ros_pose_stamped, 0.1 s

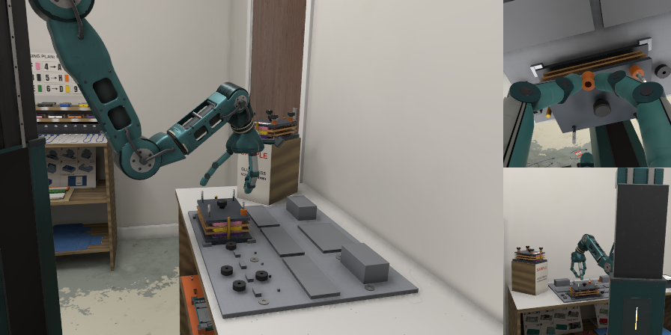R 383 285 123, 3 -7 -100, -30 -95 6, 76, tips 0 -14 153, 15 8 154, -94 54 139. Base. Camera 567 -718 425, -16 96 -24, 98 17 3
pose: {position: {x: 0.3833, y: 0.2854, z: 0.1226}, orientation: {x: 0.988, y: -0.150, z: 0.018, w: 0.032}}
gripper: {position: 0.0763}
thumb: {thumb_x: 0.0000, thumb_y: -0.0143, thumb_z: 0.1527}
index: {index_x: 0.0146, index_y: 0.0084, index_z: 0.1537}
middle: {middle_x: -0.0937, middle_y: 0.0541, middle_z: 0.1391}
base: {forward: 0.0000, left: 0.0000, turn_left: 0.000}

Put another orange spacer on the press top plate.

pose: {position: {x: 0.3489, y: 0.3102, z: 0.1309}, orientation: {x: 0.990, y: -0.140, z: 0.014, w: 0.031}}
gripper: {position: 0.0615}
thumb: {thumb_x: 0.0000, thumb_y: -0.0117, thumb_z: 0.1517}
index: {index_x: 0.0110, index_y: 0.0062, index_z: 0.1521}
middle: {middle_x: -0.0940, middle_y: 0.0541, middle_z: 0.1389}
